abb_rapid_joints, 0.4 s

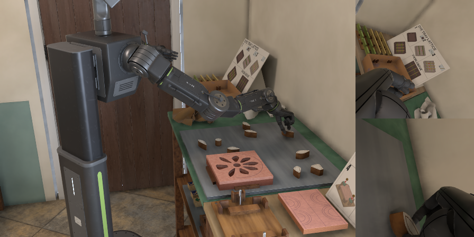R joints 38 38 -24 57 18 -52 4, 625 -496 46, -5 -38 -92, 99 -12 0, 6, tips 13 26 104, 13 53 105, 5 37 58, -8 34 52, -18 33 47. L joints 24 39 -19 126 -138 55 -69, 540 110 323, 34 -93 -15, -87 -37 33, 81, tips 13 10 103, 18 -89 104, 3 -89 105, -11 -90 102, -24 -88 86. Torso joints 788. Base. Camera -930 -1348 811, 66 65 -38, 69 -72 -3
T_ROB_R: MoveAbsJ [37.9,37.7,-23.7,56.7,18.4,-52.1,4.2], vmax, fine, tool0;
T_ROB_R: g_MoveTo 5.7;
T_ROB_R: Set_thumb [12.7,26.5,104.3];
T_ROB_R: Set_index [13.0,53.1,105.1];
T_ROB_R: Set_middle [5.5,36.5,58.1];
T_ROB_R: Set_ring [-8.2,33.7,52.4];
T_ROB_R: Set_little [-17.8,33.3,47.2];
T_ROB_L: MoveAbsJ [24.3,38.7,-19.1,125.8,-137.5,54.9,-68.6], vmax, fine, tool0;
T_ROB_L: g_MoveTo 80.6;
T_ROB_L: Set_thumb [12.6,10.3,103.3];
T_ROB_L: Set_index [17.8,-89.0,104.3];
T_ROB_L: Set_middle [3.3,-89.5,105.3];
T_ROB_L: Set_ring [-10.6,-90.1,102.1];
T_ROB_L: Set_little [-23.7,-87.9,85.7];
Set_torso [788.4];
Set_base [0.0,0.0,0.0];

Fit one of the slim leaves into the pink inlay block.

T_ROB_R: MoveAbsJ [21.2,51.7,-16.9,88.1,24.9,-65.7,13.0], vmax, fine, tool0;
T_ROB_R: g_MoveTo 0.0;
T_ROB_R: Set_thumb [13.5,37.7,100.4];
T_ROB_R: Set_index [14.8,41.5,101.3];
T_ROB_R: Set_middle [5.5,36.5,54.2];
T_ROB_R: Set_ring [-8.2,33.6,49.8];
T_ROB_R: Set_little [-17.8,34.3,44.7];
T_ROB_L: MoveAbsJ [24.5,38.7,-19.0,126.0,-137.5,55.2,-68.4], vmax, fine, tool0;
Set_torso [786.6];
